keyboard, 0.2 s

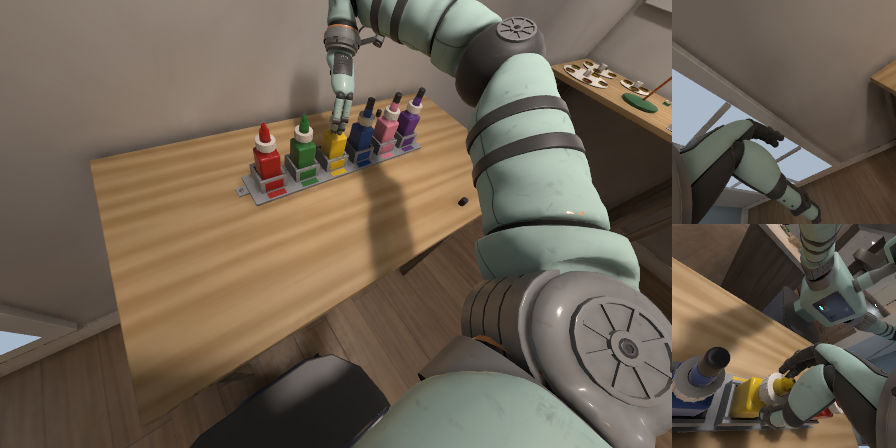R 52 284 445, -1 100 -1, 3 -1 -100, 47, tips 12 9 104, 18 69 105, 3 69 105. L -487 121 -45, 0 100 0, 77 0 -64, 81, tips 13 10 103, 18 -89 104, 3 -90 105. Base. Camera 405, 14 83 54, 99 -17 0

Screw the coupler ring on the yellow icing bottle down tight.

R> q23
